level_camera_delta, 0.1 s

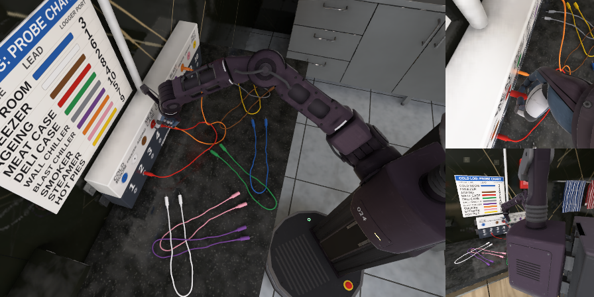R -238 743 512, -59 74 -32, 33 59 74, 0, tips 10 31 89, 15 48 92, 6 38 53, -8 36 47, -18 35 43. Base. Camera 903, -3 87 50, 100 3 0

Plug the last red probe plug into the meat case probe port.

R492499500500499501500t508518489i505480485m500500500r499500500l500500500 B500500500
